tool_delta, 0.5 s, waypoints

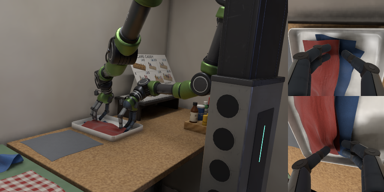R -74 388 1200, -24 93 -28, 59 37 72, 24, tips 0 -21 145, 12 20 146, -12 20 146. L -225 385 1322, -32 95 -9, 60 27 75, 23, tips 0 21 145, 12 -19 147, -12 -19 146. Base. Camera 1226, 1 19 98, 100 -6 0

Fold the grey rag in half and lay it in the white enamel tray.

R500501497499500500503t500499500i500502500m500501500 L501501498499500500506t500503500i500497500m500497500 B500500500
